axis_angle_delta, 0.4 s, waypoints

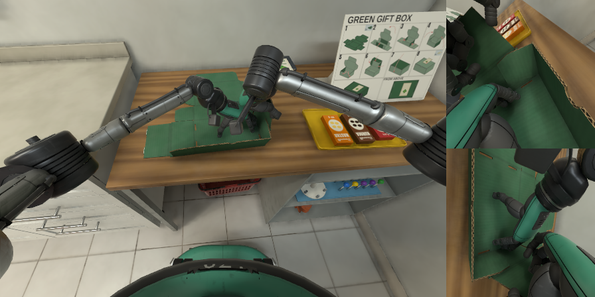R 495 -122 126, 19 -64 -74, 72 61 -34, 34, tips 17 13 109, 15 80 110, 6 44 74, -10 40 66, -22 39 60. L 521 -48 14, 2 -2 -100, -22 98 -2, 96, tips 15 13 122, 21 -106 124, 4 -111 124, -13 -107 122, -28 -104 102. Base. Head 0 49. Camera 121 -1 480, 58 0 -82, 0 -100 0

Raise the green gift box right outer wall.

right position: 0.3 0.0 0.0; rotation: -0.27 -0.76 -0.59 0.2; gripper: 3.1; thumb: -0.1 0.3 -0.1; index: -0.1 0.0 0.0; middle: 0.0 0.0 0.0; ring: 0.0 0.0 -0.1; little: 0.0 0.1 0.0
left position: -0.2 0.6 -1.8; rotation: 0.59 0.81 -0.04 1.4; gripper: 8.9; thumb: 0.3 -0.5 0.1; index: 0.0 0.0 0.0; middle: 0.1 2.3 0.3
base: 0.0 0.0 0.0
